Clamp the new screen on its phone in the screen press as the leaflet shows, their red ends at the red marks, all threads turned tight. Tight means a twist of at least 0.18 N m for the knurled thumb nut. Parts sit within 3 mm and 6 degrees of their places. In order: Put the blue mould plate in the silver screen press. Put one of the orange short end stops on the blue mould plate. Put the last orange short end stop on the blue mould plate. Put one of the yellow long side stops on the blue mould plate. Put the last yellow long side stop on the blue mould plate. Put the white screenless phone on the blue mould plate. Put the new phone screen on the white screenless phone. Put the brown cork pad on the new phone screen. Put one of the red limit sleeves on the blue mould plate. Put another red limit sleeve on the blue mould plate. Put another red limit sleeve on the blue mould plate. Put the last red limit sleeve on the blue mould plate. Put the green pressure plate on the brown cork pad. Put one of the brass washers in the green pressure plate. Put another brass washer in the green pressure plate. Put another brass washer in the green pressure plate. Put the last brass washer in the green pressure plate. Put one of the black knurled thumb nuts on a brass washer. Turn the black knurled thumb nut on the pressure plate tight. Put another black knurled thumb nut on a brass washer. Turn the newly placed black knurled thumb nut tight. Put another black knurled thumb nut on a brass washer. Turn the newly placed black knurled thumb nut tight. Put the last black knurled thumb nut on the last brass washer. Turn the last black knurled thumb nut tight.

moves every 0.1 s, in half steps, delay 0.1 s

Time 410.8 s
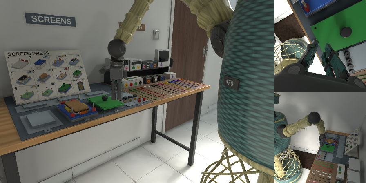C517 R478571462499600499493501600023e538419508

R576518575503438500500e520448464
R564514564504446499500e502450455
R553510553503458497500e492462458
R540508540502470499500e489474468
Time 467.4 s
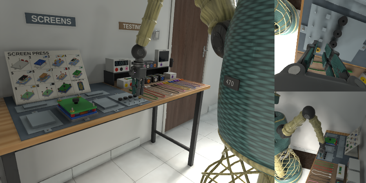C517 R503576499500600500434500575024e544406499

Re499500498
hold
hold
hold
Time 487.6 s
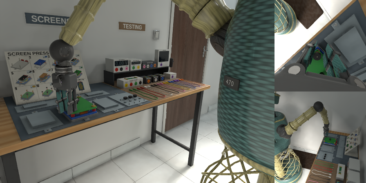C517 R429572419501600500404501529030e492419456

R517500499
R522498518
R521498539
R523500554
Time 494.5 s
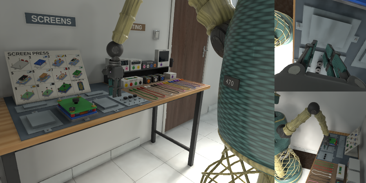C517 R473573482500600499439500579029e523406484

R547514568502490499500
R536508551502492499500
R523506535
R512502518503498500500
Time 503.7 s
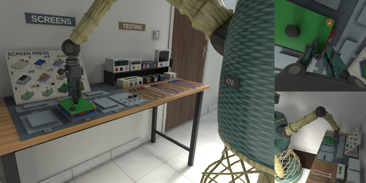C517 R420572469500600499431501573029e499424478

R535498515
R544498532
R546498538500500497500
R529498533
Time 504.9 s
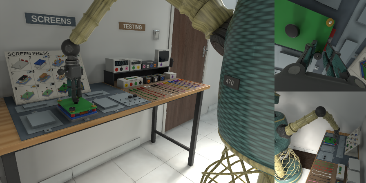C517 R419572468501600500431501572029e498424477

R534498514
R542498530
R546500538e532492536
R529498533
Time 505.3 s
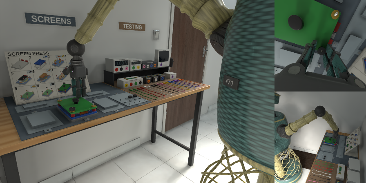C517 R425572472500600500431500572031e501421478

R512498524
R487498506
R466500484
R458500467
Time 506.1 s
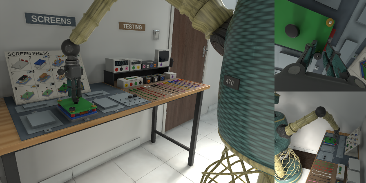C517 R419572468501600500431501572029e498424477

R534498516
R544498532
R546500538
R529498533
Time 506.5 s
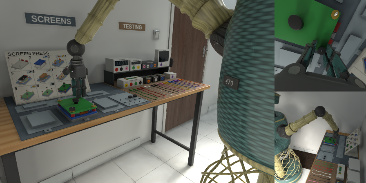C517 R425572473500600500431500572031e501421479

R512498524
R487498506
R466500484
R458500467
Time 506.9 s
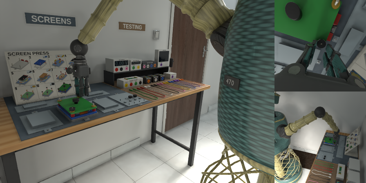C517 R427572476500600500431500572030e504422482

R456500461
R468500467
R482498484
hold
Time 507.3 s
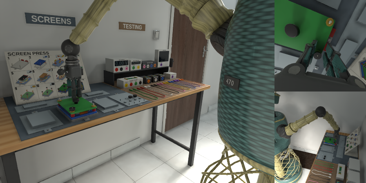C517 R419572469501600500431501572030e498424477

hold
R503498495
R512498490
R527498504
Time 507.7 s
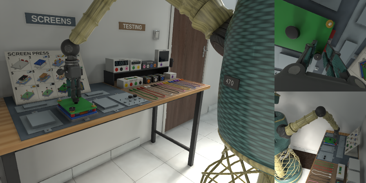C517 R419572468501600500431501572029e498424476

R540498524
R547500536e530492535
R543500537
R521500529
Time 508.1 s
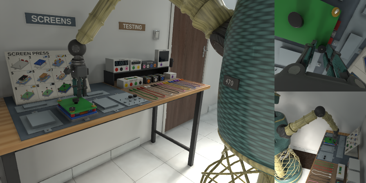C517 R426572474499600500431500572031e502421480

R497498515
R474498493
R461500475
R457500463
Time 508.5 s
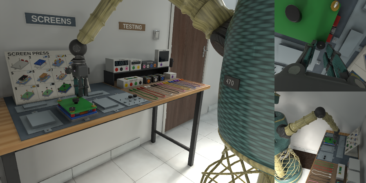C517 R426572476501600500431501572031e503422482

R460500460
R480500469
R505500483
R527498504
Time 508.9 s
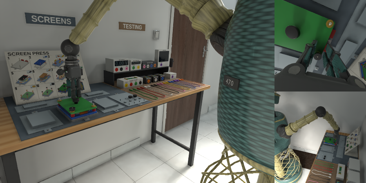C517 R420572468501600500431501572029e498424477

R539496523
R546498535
R543498537
R520498528
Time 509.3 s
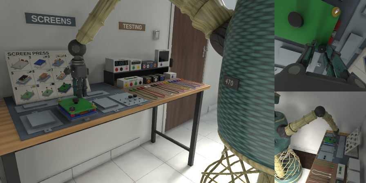C517 R426572474499600500431500572031e502421480

R497498515
R475500494
R466500476
R476500476
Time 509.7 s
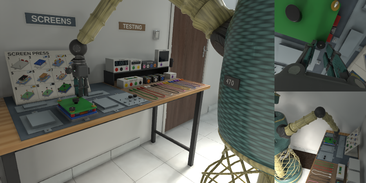C517 R425572475501600499431501572031e503422482

R495500484
hold
hold
hold
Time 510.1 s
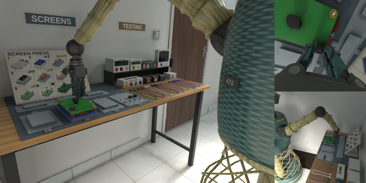C517 R424572472501600500431501572029e501423479

hold
R502500499500518500470
R502498499500538500500
R500498497500544500500
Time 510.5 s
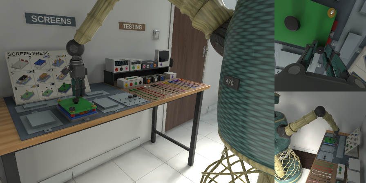C517 R424572472501600500435501576027e500422478

R499498498500544500500
R499498498501546502500
R499498498501544502500e493492475
R499498498500532500500
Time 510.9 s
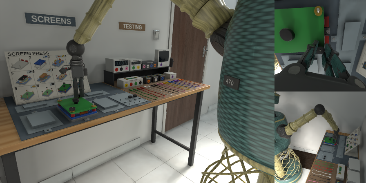C517 R424572472500600500467500594023e498420472

R500498500500522500500
R502498499500516500500
R502498499500516500500
R502498499500516500500
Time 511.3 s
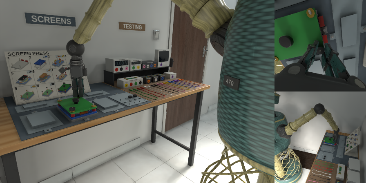C517 R424572472500600499482501598021e497419469

R502498499500518500500
R502498499500528500500
R502498499500538500500
R502498499502532499500
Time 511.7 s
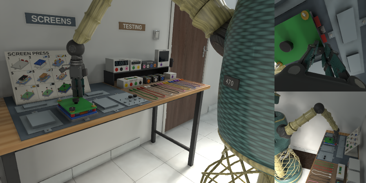C517 R424572472500600499497501600020e496418466

R502498499502522499500
R502498499500518500500
R502498499500516500500
R502498499500500500500
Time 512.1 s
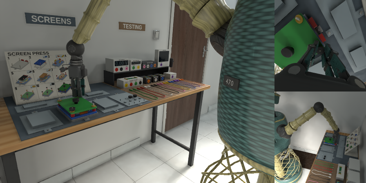C517 R424572472500600500517501599020e495418462

hold
hold
hold
hold
R502498499500498500510
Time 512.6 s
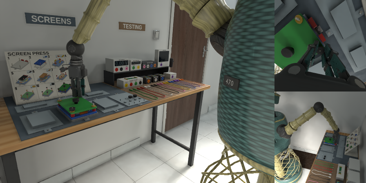C517 R424572472500600500516500599020e495418462

R502498499500498500509
hold
hold
hold
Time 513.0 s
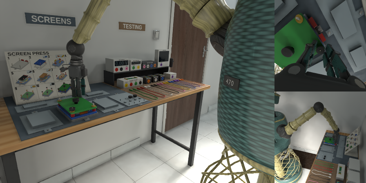C517 R424572472500600500515500599029e495418462

R503490500500498500500
R507476502
R534472516500488500500
R569480532500474500500
R595494547500464500500
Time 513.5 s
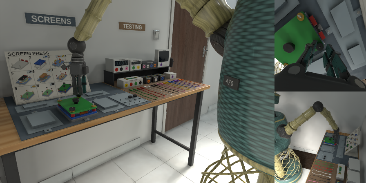C517 R427568474500600500511500599029e499414464

R607508553500460500500
R612518553500458500500
R615520553502456499500
R612518553502458499500
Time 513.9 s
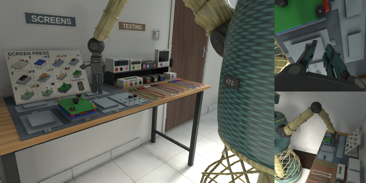C517 R450569484499600499481501598029e513409478

R612518553502458499500
R608518551502460499500e566498560
R600516548502462499500e562500555
R584512540500468497500e550500539
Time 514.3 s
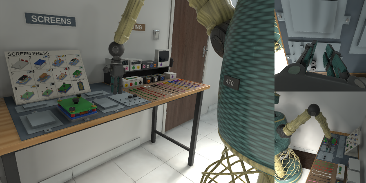C517 R474574495499600500451500587029e528408491

R566510531500476497500e537500527
R545506520502482499500e525500515
R528504513502488499500
R515502509
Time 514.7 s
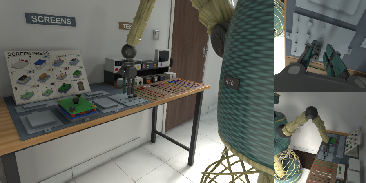C517 R489576502500600499435500576029e537408498

hold
hold
hold
hold
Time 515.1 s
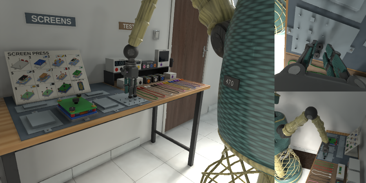C517 R491577503500600500433500575029e538408499

R500506497
R501516494
R501522494500502500500
R500524497
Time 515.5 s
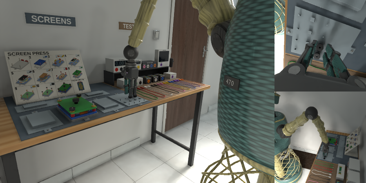C517 R491578503500600500433500575029e536409498

R500518497
R502510499
hold
hold
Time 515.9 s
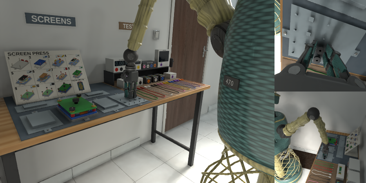C517 R491583502500600500434501575029e532412498

R500500500500500500470
hold
hold
R502498499
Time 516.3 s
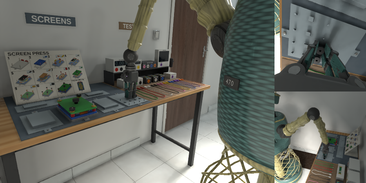C517 R491583503500600500434501575021e532412498

R500496497
R497484497501498502500
R489470493501492502500
R459464474500476500500
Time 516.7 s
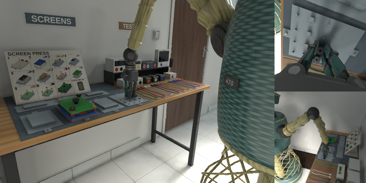C517 R491582502500600500434500575020e532411497

R426466457500458500500
R405474446500444500500
R395478441500438500500e484530521
R394478439500436500500e478538523
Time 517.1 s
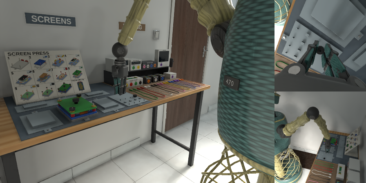C517 R474574493501600501412500547020e533411498

R393478437498436501500e469540520
R393478437498436501500e463542515
R390478437498436501500e458544508
R393480437498436501500e453546502
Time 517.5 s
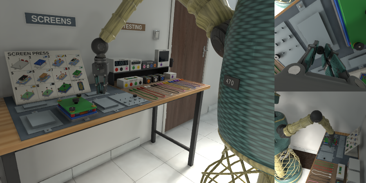C517 R450569480501600501400501500020e526419501

R393482437498436501500e445546496
R394488439498436501500e437546486
R397496439500438503500e434548479
R405500443500444503500
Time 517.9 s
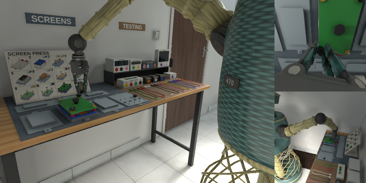C517 R426566467501600501412501453020e513429500

R417502451498450501500
R435504460498460501500
R449506469500468503500
R466506481500480503500
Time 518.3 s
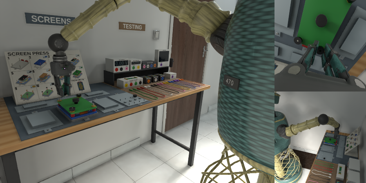C517 R410566458501600501431501427020e500438494

R483506488498488501500
R492502493
hold
hold
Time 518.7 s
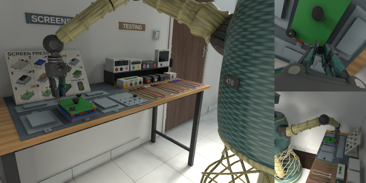C517 R405567455500600500440500420020e497441492

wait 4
R502500499
hold
R501504502
R501506502
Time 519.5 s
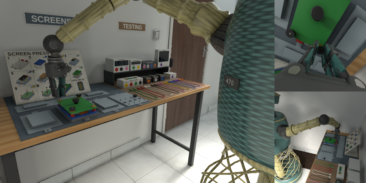C517 R405567455500600500440500420020e497441492

R500506500
R502506499
R502508499
R502510499
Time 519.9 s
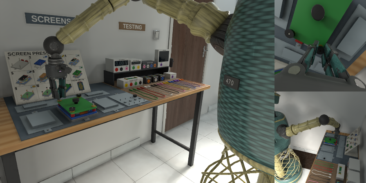C517 R405569456500600500440500420020e496442492

R500508500
R500506500
R502504499
hold
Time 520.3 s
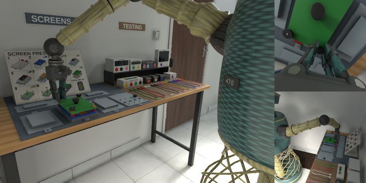C517 R405571456500600500440500420020e495443492

hold
R502502499502546499500e493490482
R502502499502592499500
R502502499500610500500
R502502499502616499500
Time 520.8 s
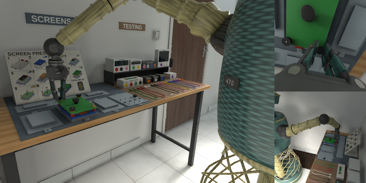C517 R405571456500600500417500444020e494440488

R502502499502616499500
R502502499502618499500e484466436
R502502499502618499500
R503502500502610499500
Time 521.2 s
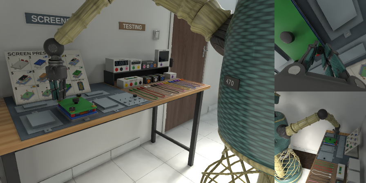C517 R405571456500600500404500528020e491432475

R503502500502572499500
R502502499502526499500
hold
hold
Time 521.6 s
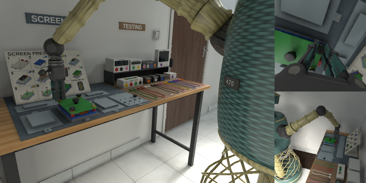C517 R405571456500600500432500573020e489428466

R503502500500500500510
R503502500500500500509
hold
hold
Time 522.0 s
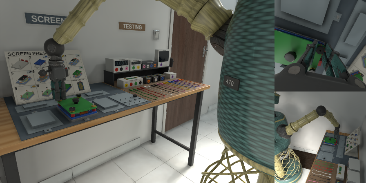C517 R405571456500600500432500573030e489428466

R497498500
R492502506
R484504500
R474502480
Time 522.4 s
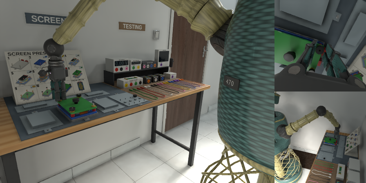C517 R405571456500600500432500573029e488429466

R472500469
R487500472
R512500490
R534496514
